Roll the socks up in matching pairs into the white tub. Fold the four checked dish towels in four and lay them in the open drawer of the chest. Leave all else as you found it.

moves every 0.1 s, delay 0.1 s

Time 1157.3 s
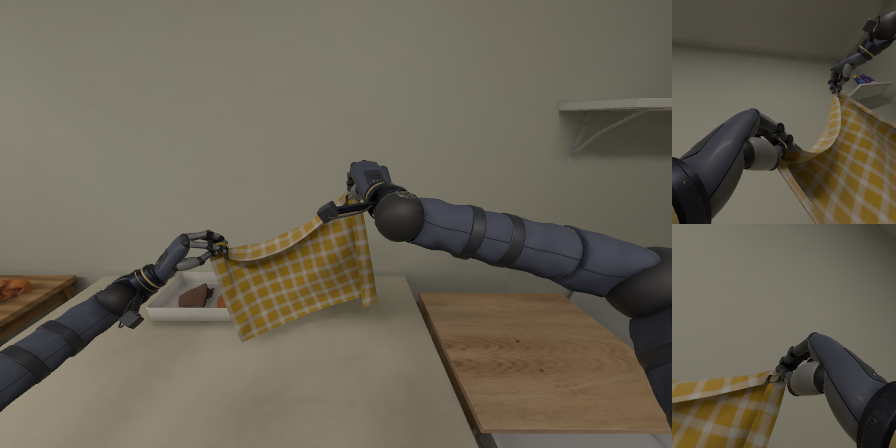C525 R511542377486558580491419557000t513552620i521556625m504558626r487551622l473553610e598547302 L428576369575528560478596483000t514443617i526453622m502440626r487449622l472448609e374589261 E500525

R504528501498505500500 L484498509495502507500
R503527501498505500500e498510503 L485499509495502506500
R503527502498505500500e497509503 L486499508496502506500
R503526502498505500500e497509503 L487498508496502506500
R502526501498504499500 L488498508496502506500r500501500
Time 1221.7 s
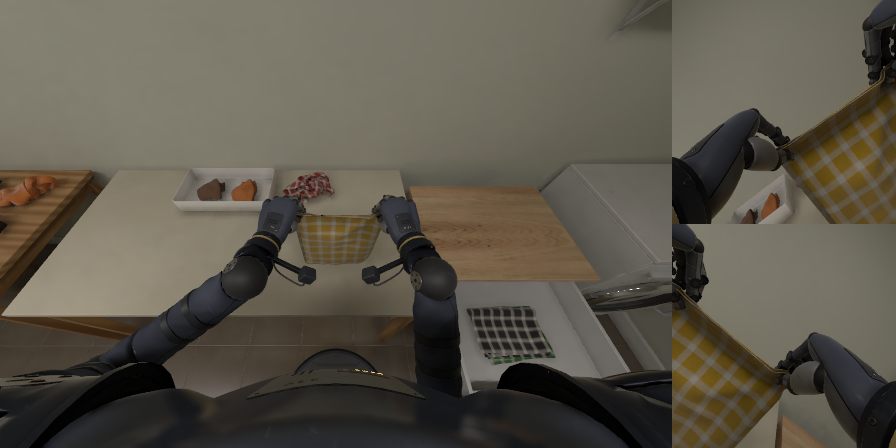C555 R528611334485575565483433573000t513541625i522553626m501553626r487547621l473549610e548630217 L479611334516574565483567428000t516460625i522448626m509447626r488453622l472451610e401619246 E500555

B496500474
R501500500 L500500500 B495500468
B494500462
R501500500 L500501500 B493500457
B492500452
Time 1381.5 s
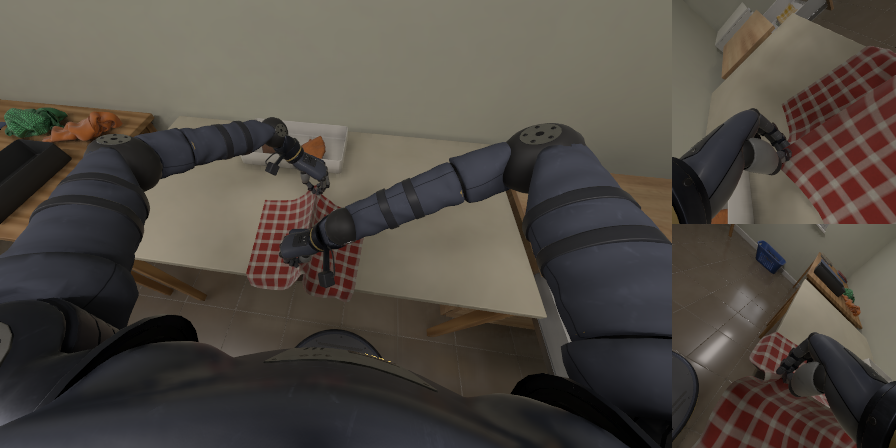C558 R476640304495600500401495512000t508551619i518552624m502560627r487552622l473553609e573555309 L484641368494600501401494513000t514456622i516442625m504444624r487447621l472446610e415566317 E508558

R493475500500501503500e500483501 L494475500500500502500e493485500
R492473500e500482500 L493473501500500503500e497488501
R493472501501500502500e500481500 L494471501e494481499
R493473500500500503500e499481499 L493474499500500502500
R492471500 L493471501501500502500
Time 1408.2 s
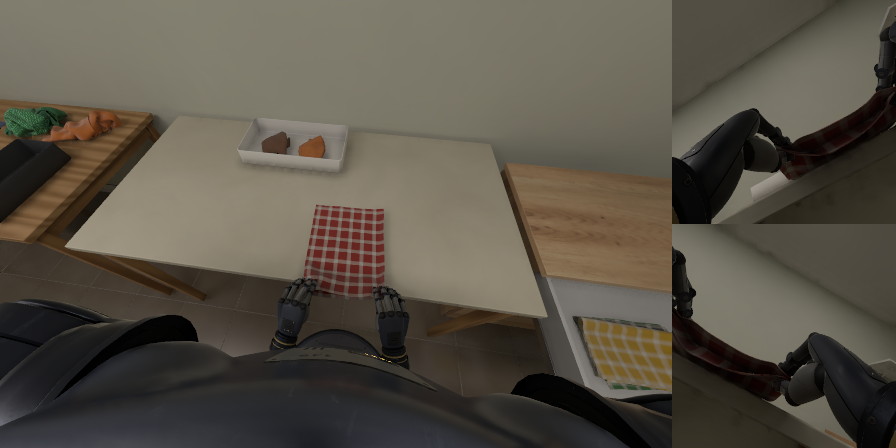C558 R530655290488521597498402520000t516533623i521547624m504547626r487547622l473549609e568620186 L485656295532521592493598480000t516461625i522448626m508449626r487453622l473451609e407621229 E508558

R502490510495500499500 L501490510495500502500
R503487514493500499500 L503487514493500502500
R504485516491501499500 L503485517492500503500
R504483517490501499500 L503482519491501504500
R504481518490501499500 L504481520490501504500
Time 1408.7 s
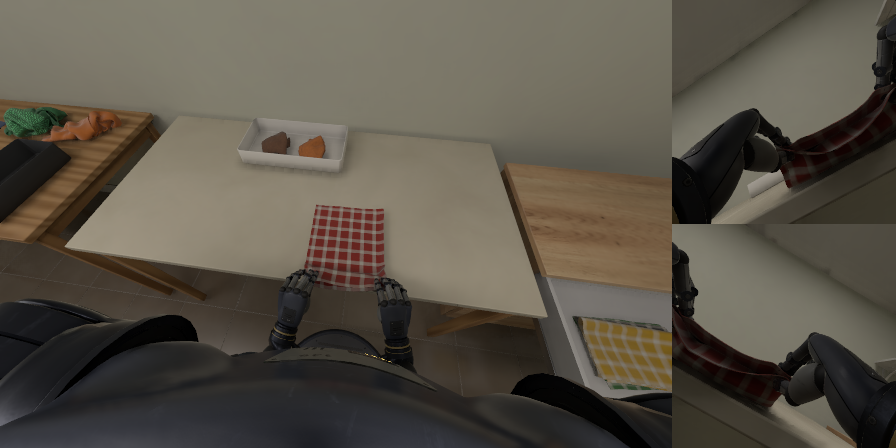C558 R532650297489533594496405532000t516533623i521547624m504547626r487547622l473549609e569618182 L486650302531533589489594469000t516461625i522448626m508449626r487453622l473451609e401617230 E508558

R504482518490500499500 L504482519491500503500
R504483517491500499500 L504484517492500503500
R504486514492501499500 L503486515493501503500
R503489510494501499500 L502488512494501502500
R501494505497500500500 L501493506
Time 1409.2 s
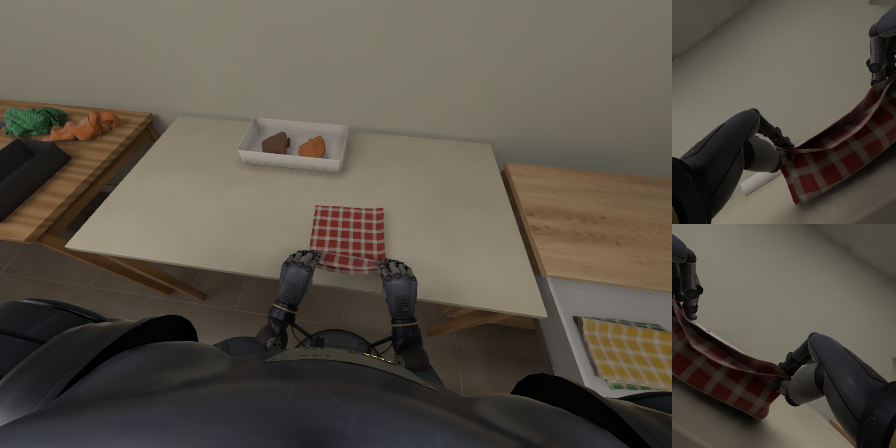C558 R534642305491548587495412548000t516533623i521547624m504547626r487547622l473549609e564617180 L488642311530548582483588455000t516461625i522448626m508449626r487453622l473451609e398615230 E508558

R500498502499500500500
hold
hold
hold
R500497500 L500497500
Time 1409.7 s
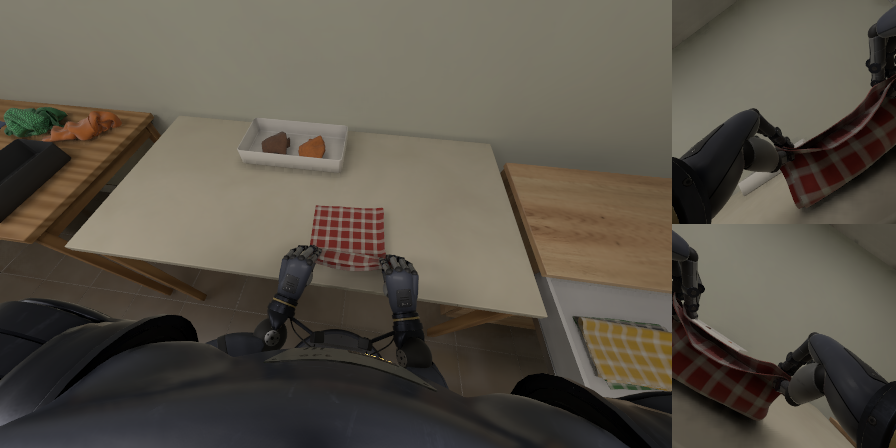C558 R534641306491550586495413549000t516533623i521547624m504547626r487547622l473549609e564617180 L488641312530550581482587453000t516461625i522448626m508449626r487453622l473451609e398615230 E508558

R500492500e502492500 L500492500e502493496
R500485500e502484500 L500486500e502485497
R500480499e501479500 L500480500e501480499
R501476500e499478498 L500475500e499479500
R500475500e499478498 L500475500e499479499
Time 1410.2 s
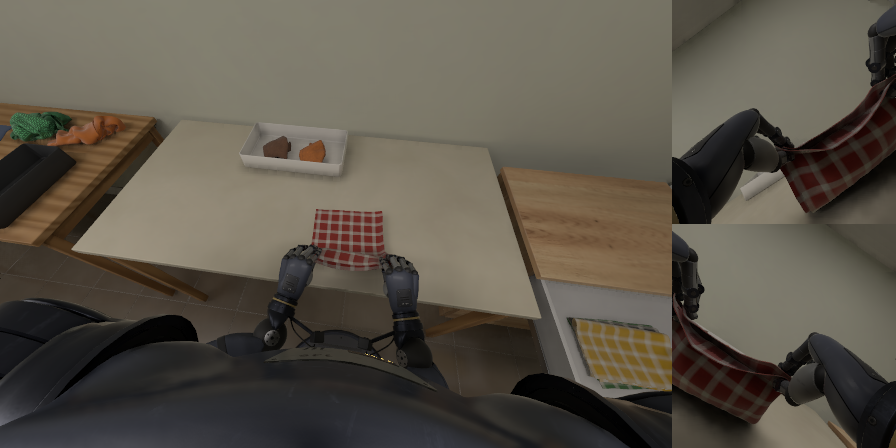C558 R534640306491550586495413549000t516533623i521547624m504547626r487547622l473549609e564618180 L488640312530550582483587454000t516461625i522448626m508449626r487453622l473451609e399616229 E508558

R500478500e500479499 L500478500e500479500
R500478500e500479500 L500478500e500479500
R501478500e500479500 L500478500e500479500
R500479500e500479500 L500479500e500479500
R500480500e500479500 L500480500e500479500
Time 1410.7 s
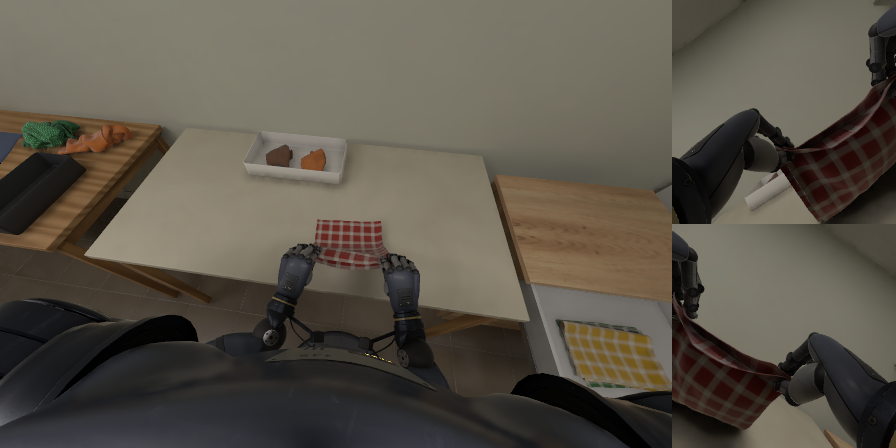C558 R534639306491550586495413550000t516533623i521547624m504547626r487547622l473549609e564616180 L488639312530550581482587453000t516461625i522448626m508449626r487453622l473451609e398615229 E508558

R500480500e500479500 L500480500e500479500
R500479500e500479500 L500479500e500479500
R500479500e500479500 L500480500e500479500
R500479500e500479500 L500479500e500479500
R500480500e500479500 L500479500e500479500
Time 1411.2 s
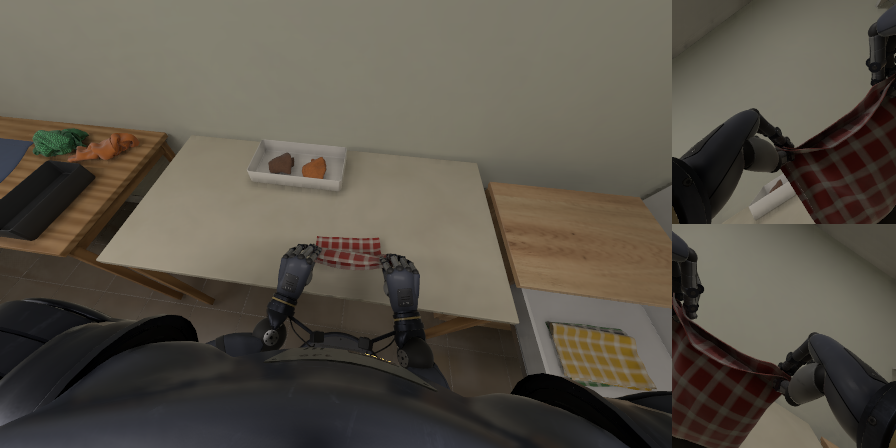C558 R534639306491550586495413549000t516533623i521547624m504547626r487547622l473549609e564617180 L488639312530550582482587454000t516461625i522448626m508449626r487453622l473451609e399615229 E508558

R500483500e501480501 L500482500e501480501
R500488500e502483502 L500489500e501483501
Le501492501
hold
L500499500
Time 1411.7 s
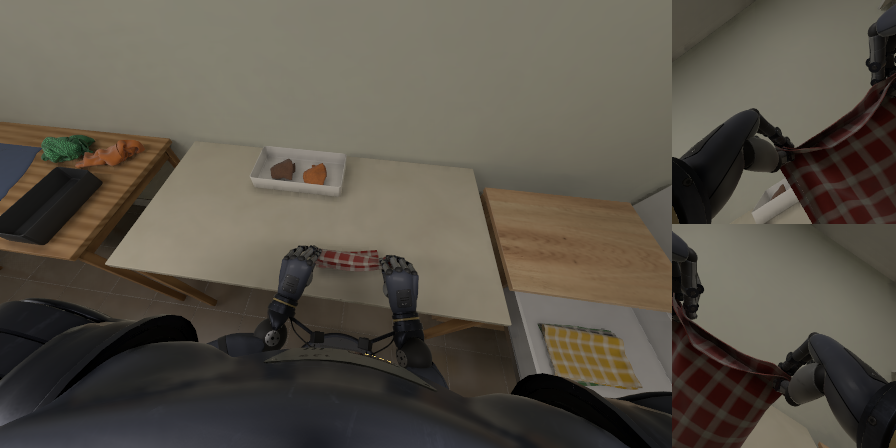C558 R534641306491550586495413549000t516533623i521547624m504547626r487547622l473549609e564617180 L488641312530550582482587454000t516461625i522448626m508449626r487453622l473451609e399615229 E508558

hold
hold
R502495504498500500500 L502495505498500501500
R503490510497500500500 L504490510497500502500
R504487513496500499500 L504488514496500501500
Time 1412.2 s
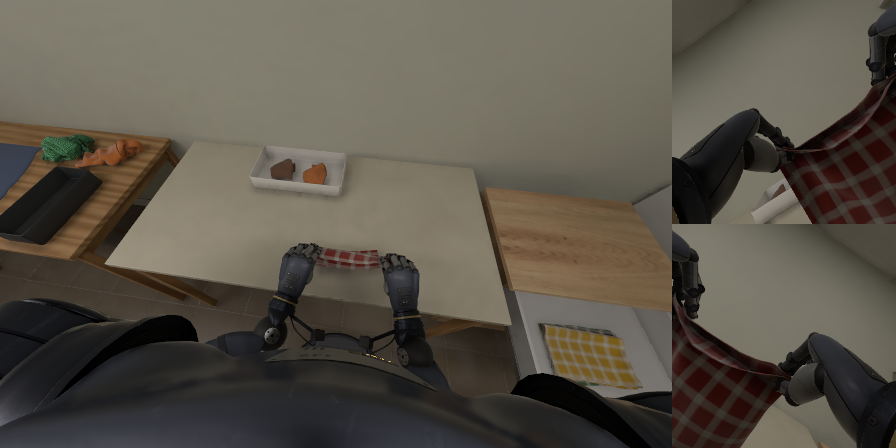C558 R535639308491551585495414551000t516533623i521547624m504547626r487547622l473549609e564617181 L488639314529551581482586452000t516461625i522448626m508449626r487453622l473451609e399616229 E508558

R504486514495500499500 L504486515495500501500
R505484516495501499500 L505484516495500502500
R505481517494501500500 L505481517495500502500
R506479518493500500500 L505479518494500502500
R506477518493500499500 L506477519493500503500e505506521
